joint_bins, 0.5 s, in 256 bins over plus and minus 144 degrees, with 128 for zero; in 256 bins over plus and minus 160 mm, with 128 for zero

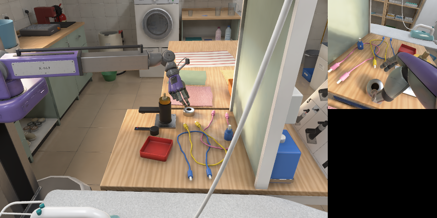R joints -15 87 289 -45 -80 125, 889 80 83, 47 -4 -88, -9 -100 0, 62, tips 16 9 122, 24 86 123, 6 86 123, -9 31 78, -18 32 70. Torso joints 672. Base. Camera 847 -997 670, -6 86 -51, 100 5 -3

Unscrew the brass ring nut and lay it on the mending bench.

131 134 122 134 113 117 162 128 129 128 128 128 128 128 127 128 128 128 128 128 129 129 128 128 128 128
